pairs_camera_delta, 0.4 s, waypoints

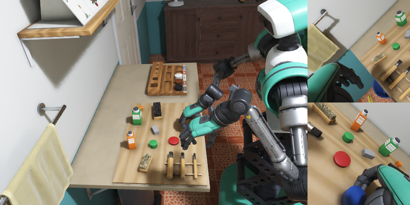R 182 121 1219, 8 81 58, -99 1 12, 45, tips 15 15 125, 24 75 126, 6 75 125, -10 40 62, -21 40 56. L 154 135 817, 8 81 58, 96 10 -27, 41, tips 16 -22 124, 21 -67 125, 4 -90 125, -12 -91 122, -27 -92 108. Base. Camera 857, -8 -81 -58

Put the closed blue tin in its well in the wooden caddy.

R: position x=-1 y=-11 z=-8 grip=-15 thumb thumb_x=+1 thumb_y=+17 thumb_z=-2 index index_x=-1 index_y=-9 index_z=-1 middle middle_x=+0 middle_y=-9 middle_z=-2 ring ring_x=+0 ring_y=+1 ring_z=-4 little little_x=+0 little_y=+0 little_z=-3 | L: position x=+0 y=+0 z=+0 grip=-1 thumb thumb_x=+0 thumb_y=+0 thumb_z=+0 index index_x=+0 index_y=+0 index_z=+0 middle middle_x=+0 middle_y=+0 middle_z=+0 ring ring_x=+0 ring_y=+0 ring_z=+0 little little_x=+0 little_y=+0 little_z=+0 | base forward=+0 left=+0 turn_left=+0.0
